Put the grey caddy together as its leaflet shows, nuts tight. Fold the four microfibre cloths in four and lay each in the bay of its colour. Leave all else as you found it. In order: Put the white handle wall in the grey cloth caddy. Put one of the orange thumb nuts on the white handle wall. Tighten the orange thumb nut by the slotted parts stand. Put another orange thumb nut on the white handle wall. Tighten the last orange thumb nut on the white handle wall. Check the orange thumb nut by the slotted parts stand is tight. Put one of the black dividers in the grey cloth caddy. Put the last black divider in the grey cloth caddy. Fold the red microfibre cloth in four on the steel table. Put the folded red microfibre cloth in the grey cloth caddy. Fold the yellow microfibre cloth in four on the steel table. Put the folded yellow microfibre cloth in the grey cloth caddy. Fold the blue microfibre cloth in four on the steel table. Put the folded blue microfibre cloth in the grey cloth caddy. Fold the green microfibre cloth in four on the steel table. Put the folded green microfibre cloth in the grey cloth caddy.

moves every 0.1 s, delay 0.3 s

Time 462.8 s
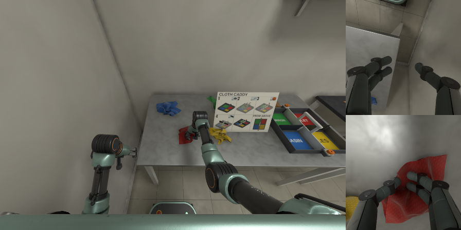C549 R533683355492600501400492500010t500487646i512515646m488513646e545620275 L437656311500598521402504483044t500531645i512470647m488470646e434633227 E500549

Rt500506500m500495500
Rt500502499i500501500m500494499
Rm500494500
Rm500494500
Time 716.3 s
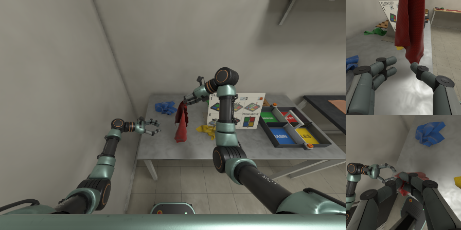C549 R518607366441577525578546543000t500491644i512500646m488504646e553610288 L475654356589537524526500404026t500522646i512479646m488479646e428626262 E500549

R501499498
hold
hold
hold
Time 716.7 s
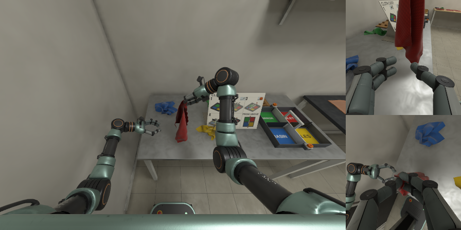C549 R519607366441577525578546543000t500491644i512500646m488504646e553610288 L475654356589537524526500404026t500522646i512479646m488479646e428626262 E500549

hold
hold
hold
hold
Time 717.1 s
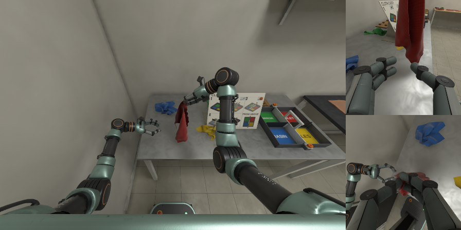C549 R519607366441577525578546543000t500491644i512500646m488504646e553611288 L475654356589537524526500404026t500522646i512479646m488479646e428626262 E500549

hold
hold
hold
hold
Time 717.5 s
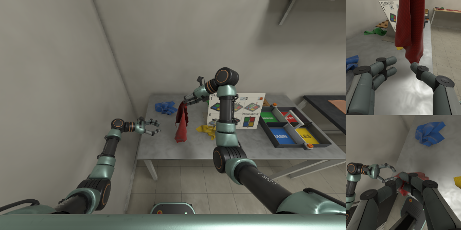C549 R519607366441577525578546543000t500491644i512500646m488504646e553611288 L475654356589537524526500404026t500522646i512479646m488479646e428626262 E500549

hold
hold
hold
hold
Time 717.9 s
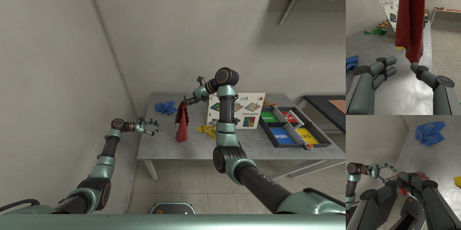C549 R519607366441577525578546543000t500491644i512500646m488504646e553611288 L475654356589537524526500404026t500522646i512479646m488479646e428626262 E500549

hold
hold
hold
hold
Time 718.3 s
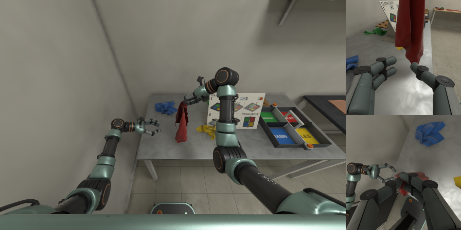C549 R519607366441577525578546543000t500491644i512500646m488504646e553611288 L475654356589537524526500404026t500522646i512479646m488479646e428626262 E500549

L507499499501499499500t500505500i500495500m500494500
L513500499501498497500t500512500i500488500m500488500
L520501499501498496500
L522501500502497495500
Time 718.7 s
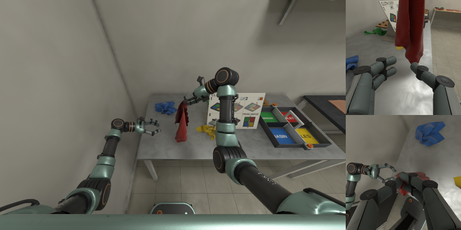C549 R519607366441577525578546543000t500491644i512500646m488504646e553611288 L476654356590537525527500404028t500523646i512478646m488478646e428626262 E500549

L525501500502497495500
L524501501502496494500
L524501501502496495500
L524502501502497496500
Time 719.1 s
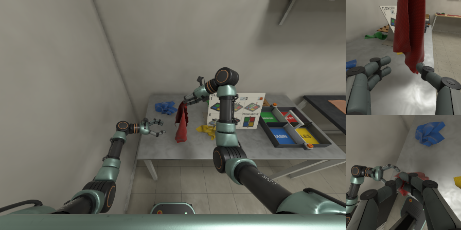C549 R519607366441577525578546543000t500491644i512500646m488504646e553611288 L485655356591530529530500405049t500534646i512468646m488468647e434628260 E500549

L524502503501498498500
L523502506
L523501507
L521502508
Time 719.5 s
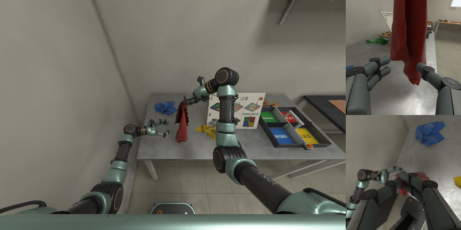C549 R519607366441577525578546543000t500491644i512500646m488504646e553611288 L494656358591525533534500406050t500534646i512467646m488467647e441628259 E500549

L515501513
L509499517
L503499516
L501499513500500500500
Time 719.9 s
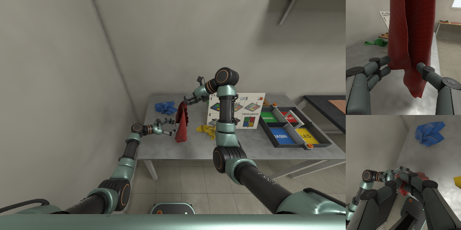C549 R519607366441577525578546543000t500491644i512500646m488504646e553611288 L503657362591524534535500406050t500534646i512467646m488467647e446626264 E500549

L500499507
hold
hold
hold
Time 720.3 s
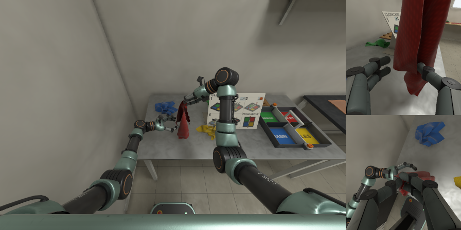C549 R519607365441577525578546543000t500491644i512500646m488504646e553611288 L504657367591524533534500406050t500534646i512467646m488467647e447623270 E500549

hold
hold
hold
hold
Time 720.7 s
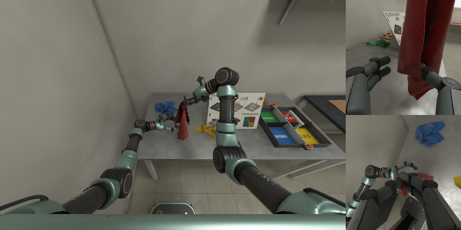C549 R519607365441577525578546543000t500491644i512500646m488504646e553611288 L504657368591524533534500406050t500534646i512467646m488467647e447623270 E500549

hold
hold
hold
hold
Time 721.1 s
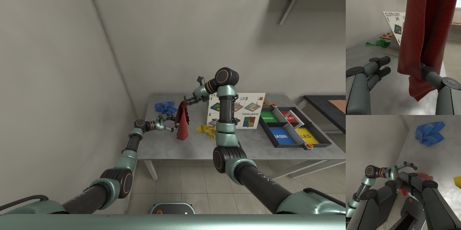C549 R519607365441577525578546543000t500491644i512500646m488504646e553611288 L504657368591524533534500406050t500534646i512467646m488467647e447623270 E500549

hold
hold
hold
hold
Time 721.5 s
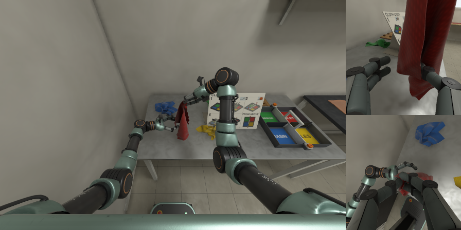C549 R519607366441577525578546543000t500491644i512500646m488504646e553611288 L504657368591524533534500406050t500534646i512467646m488467647e447623270 E500549

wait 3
Lt500497500i500502500m500502500
L500498498t500491498i500506499m500506499
L500498497t500498500i500501500m500501500
Lt500493498i500506499m500506499
L501499497t500498501i500502501m500502501
L501499497t500496500i500503500m500503500
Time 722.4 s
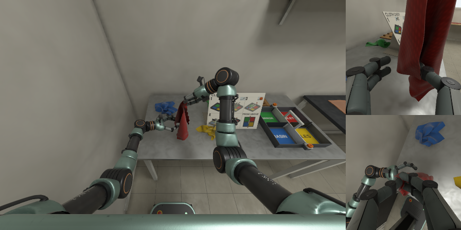C549 R519607365441577525578546543000t500491644i512500646m488504646e553611288 L504656367591524533534500406042t500529645i512470646m488470646e447623270 E500549

L501499497t500490498i500508499m500508499
L500498497t500496500i500505500m500505500
L500498497
L500499497t500499501i500501500m500501500
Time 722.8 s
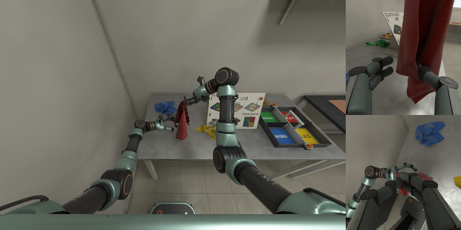C549 R519607366441577525578546543000t500491644i512500646m488504646e553611288 L504657367591524533534500406037t500527645i512473646m488473646e447624269 E500549

L501499497t500499501i500502500m500502500
L501499497t500497499i500503499m500503499
L501499497t500491497i500508498m500508498
Lt500496501i500504501m500504501
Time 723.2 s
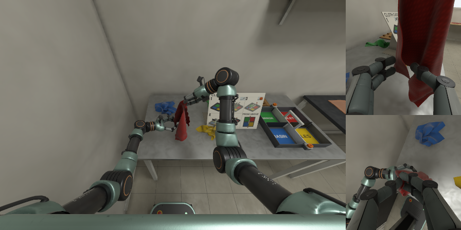C549 R519607366441577525578546543000t500491644i512500646m488504646e553611288 L504656366591524533534500406027t500522645i512477646m488478646e447624269 E500549

L500498497
L500498497t500499502i500502501m500502501
L501498497t500499500i500502500m500502500
L501498497t500491497i500507498m500507498
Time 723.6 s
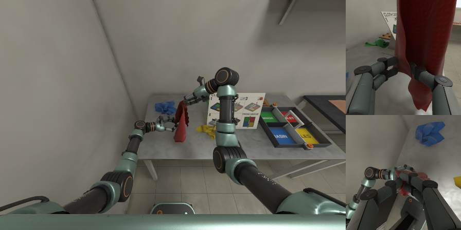C549 R519607366441577525578546543000t500491644i512500646m488504646e553611288 L504656365591524533534500406015t500516644i512483646m488483646e447624268 E500549

Lt500484492i500513495m500513495
Lt500480491i500516494m500516494
Lt500487494i500511496m500511496
Lt500494498i500505498m500506498
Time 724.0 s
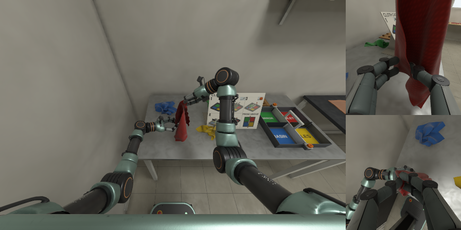C549 R519607366441577525578546543000t500491644i512500646m488504646e553611288 L505656365591524533535500406007t500511644i512487646m488487646e448625267 E500549

Lt500497499i500503499m500504499
Lt500490496i500508497m500509497
Lt500488494i500510496m500511495
Li500511496m500512495
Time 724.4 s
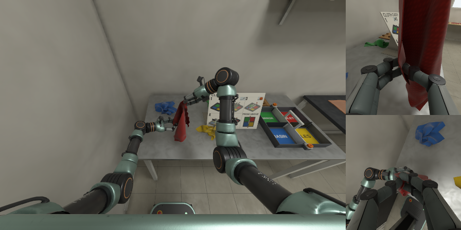C549 R519607366441577525578546543000t500491644i512500646m488504646e553611288 L505656365591524533534500406000t500504641i512493644m488492644e448625267 E500549

Lt500488494m500512495
Li500511495
Lt500487493i500511495m500512495
hold
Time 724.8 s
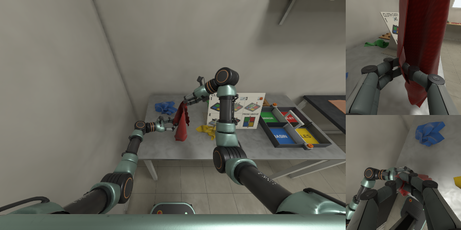C549 R519607366441577525578546543000t500491644i512500646m488504646e553611288 L505656365591524533534500406000t500504642i512493644m488492644e448625267 E500549

hold
Li500512495
hold
hold
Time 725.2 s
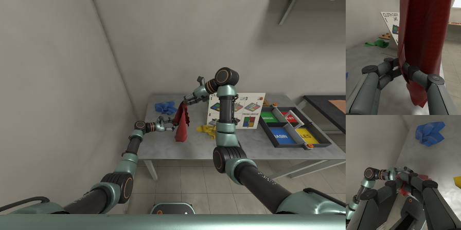C549 R519607366441577525578546543000t500491644i512500646m488504646e553611288 L505656365591524533534500406000t500503642i512493645m488493645e448625267 E500549

hold
hold
hold
R502502497503496499500 L494497497501503503500
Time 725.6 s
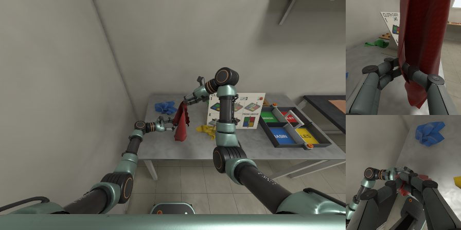C549 R519607366441577525578546543000t500491644i512500646m488504646e553611288 L505656365591524533534500406000t500504642i512493645m488493645e448625267 E500549

R504506495506493498500 L489494495503505505500
R505508493507491498500 L485492494504506507500
R504508493507490498500 L485492493503506507500
R504507493508490498500 L485492494503507507500
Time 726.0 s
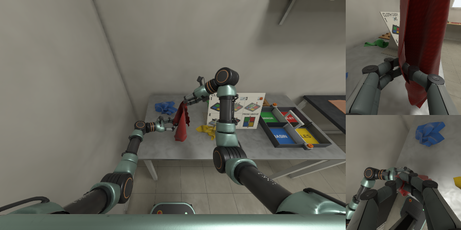C549 R519608365441577525577545545000t500491644i512500646m488504646e553611288 L504656364591525532533501406000t500504642i512493645m488493645e447625267 E500549

R504507494508491498500 L486492495503507507500
R505508494507491497500 L486492495503506507500
R505508494507491497500 L487492494503506507500m500512495
R505508493507490498500 L486493493503506506500
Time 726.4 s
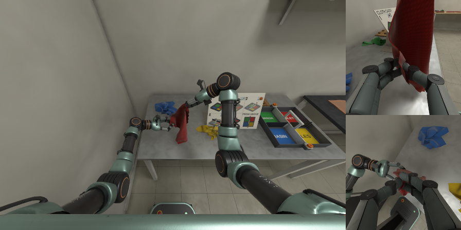C549 R521612363440576525571536561000t500491644i512500646m488504646e556615284 L497653362591534525523509403000t500503642i512493645m488493645e443625268 E500549

R505507493507490498500 L486492494503507507500
R505508494507491498500 L486492494503507507500
R504507494508491498500 L486492494503507507500
R504508494508491498500 L486493493503506507500
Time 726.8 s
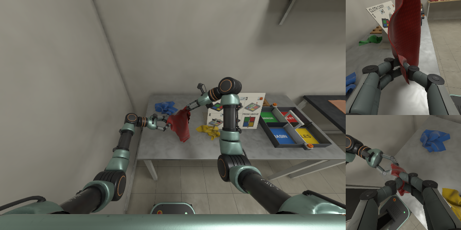C549 R523615361439576524563527573000t500491644i512500646m488504646e559617281 L491651360589542519514515402000t500503642i512493645m488494645e439624269 E500549

R504508493508490497500 L487492493503506506500
R503507489508490497500 L489490490503503506500
R501507484508490498500 L491488486502501506500
R500506482509490498500 L493488482502499506500
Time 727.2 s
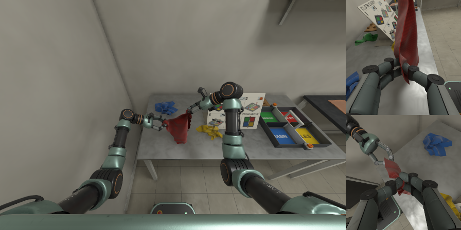C549 R525619359439575525554517583000t500491644i512500646m488504646e561619277 L486648357586550513503520402000t500503642i512494645m488494645e436623270 E500549

R500507482509489498500 L493487482502499505500
R499507482509489498500 L493488483502499505500
R499507483508489498500 L493488484502499505500
R500507483509489498500 L493488483502498505500
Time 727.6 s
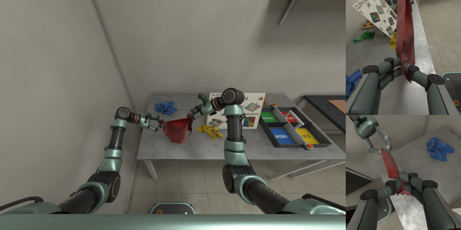C549 R525622353438574525541504591000t500491644i512500646m488504646e562623271 L482644352581557514500523403000t500503642i512494645m488494645e435626264 E500549

R500507483509489498500 L493488483502498505500
R500507482509490498500 L493487483502499505500
R499507482509490498500 L492487483502499505500
R499507482509489498500 L492487483502499505500
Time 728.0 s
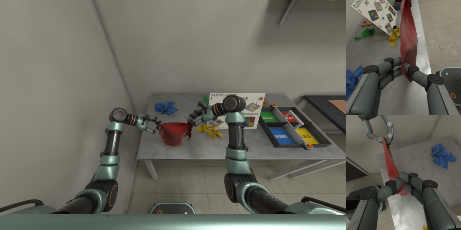C549 R525625346436573524526491596000t500491644i512500647m488504646e564626264 L479639346577562518501526403000t500503642i512494645m488494645e433628259 E500549

R499507483508489498500 L493488483502499506500
R500507483509489498500 L493488484502499506500
R500507484508490498500 L493488484502499505500t500487493
R501504489505494499500 L495492489
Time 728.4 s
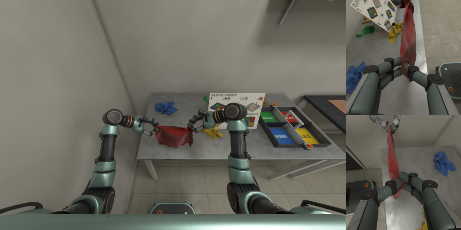C549 R524628340434572524511478597000t500491644i512500647m488504646e565629258 L476635339572567521501529404000t500503642i512494645m488494645e432630255 E500549

R500501495502497500500 L498497495500500501500
Li500512494
Lt500487493m500512494
hold
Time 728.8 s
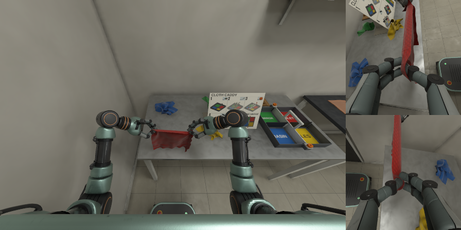C549 R524631335433571523500469595000t500491644i512500647m488504646e566630253 L473631335567570523500531405000t500503642i512493645m488494645e430630252 E500549

R501499498
R501500491 L500499491
R501501483499500500500 L500500483499500500500
R501502475498501500500 L500501475498500500500
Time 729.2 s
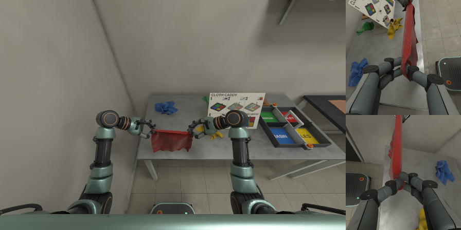C549 R524631335433570522500469595000t500491644i512500647m488504646e566630253 L473631335567571523500531405000t500503642i512493645m488494645e431630252 E500549

R501503469498500499500 L499502469498500500500
R501503467497500499500 L499503467498500500500
R501504467497500500500 L500504466497500500500
R501510472 L500509472
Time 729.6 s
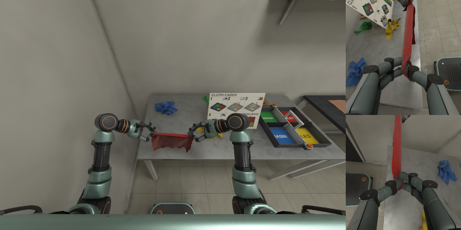C549 R524632328433571522500471596000t500491644i512500647m488504646e568632245 L473632328567571522500529404000t500503642i512493645m488494645e429631245 E500549

R502518479499500500500 L500517479
R501525485 L500525485
R501529489 L499530489
R500530497 L499530497
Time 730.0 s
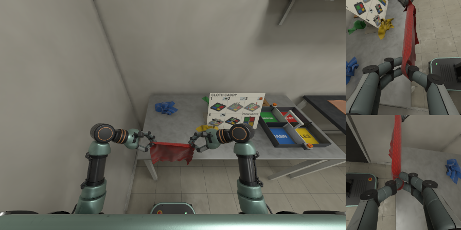C549 R525635316433572520500474596000t500491644i512500647m488504646e570632234 L473635316567572520500527404000t500503642i512493645m488494645e428632234 E500549

R501528505501500500500 L499527506501500500500
R501525514502500500500 L500524515502500500500
R501523521503500499500 L500523521503500500500
R501522525503500499500 L500522524503500500500
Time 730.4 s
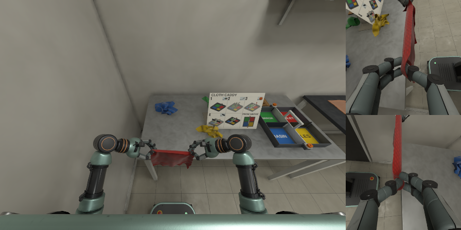C549 R525647313433572519500474597000t500491644i512500647m488504646e568632228 L474647313567572520500526404000t500503642i512493645m488494645e429632228 E500549

R501522525504500499500 L499521525504500500500
R501521524505500500500 L499520525505500500500
R501520524507500500500 L499520524507499500500
R501520524508501500500 L499520524508499500500
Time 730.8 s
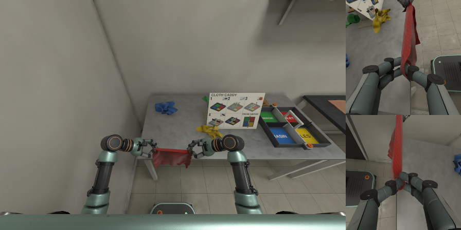C549 R525655320433571521500471596000t500491644i512500647m488504646e567633231 L474655320567571521500529404000t500503642i512493645m488494645e431633230 E500549

R501520524508501499500 L499520524508500500500
R501521524508500499500 L499520524508500500500
R501521525508500499500 L499521525507500500500
R501521526508500500500 L499521526508499500500
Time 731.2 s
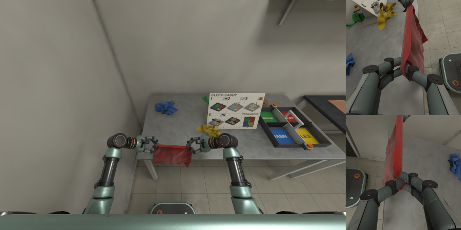C549 R525665332433568528500462593000t500491644i512500647m488504646e565633237 L474665332567568528500538408000t500503642i512493645m488494645e433633237 E500549

R501520526508501500500 L499519525508499500500
R501519526508501500500 L499519525509500501500
R501518526509501499500 L499518526510500501500
R501517527510500499500 L499517527510500500500
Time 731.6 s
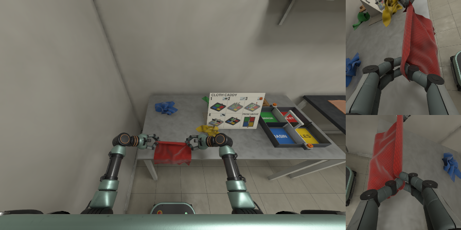C549 R525674342433565534500453588000t500491644i512500647m488504646e564632243 L474674342567565535501547412000t500503642i512493645m488494645e435632242 E500549

R501518527511500499500 L499517527510499500500
R501517527511500499500 L499516527510499500500
R501517527510501500500 L499517527510500500500
R502517528510501500500 L499517527510500500500
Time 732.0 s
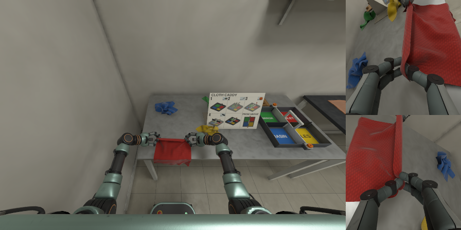C549 R525681353433561542500443582000t500491644i512500647m488504646e563631251 L473681353567560543500558419000t500503642i512493645m488494645e436631251 E500549

R502517527510501499500 L499517527510500501500
R501514523509500499500 L499514523509499501500
R501511519507500499500 L499511518507499500500
R502506511504501499500 L499506509504500500500
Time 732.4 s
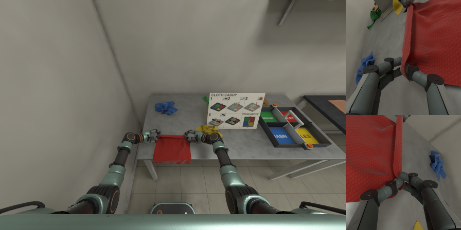C549 R525688363433555550500433574000t500491644i512500647m488504646e562629259 L473688363567555550500567426000t500503642i512493645m488494645e436629259 E500549

L499501504
hold
hold
hold
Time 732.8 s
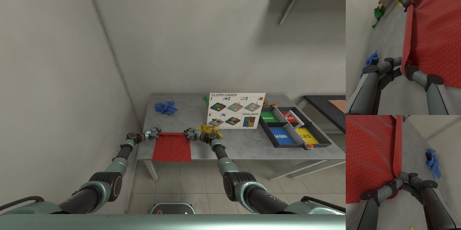C549 R525693370433550555500426568000t500491644i512500647m488504646e562624268 L473693370567550555500574433000t500503642i512493645m488494645e437624269 E500549

R501499500501500500500 L499499499
R500500500502500500500 L498500499502499500500
R500501499503500500500 L498502498503499500500
R500502499504500500500 L498503496504500500500
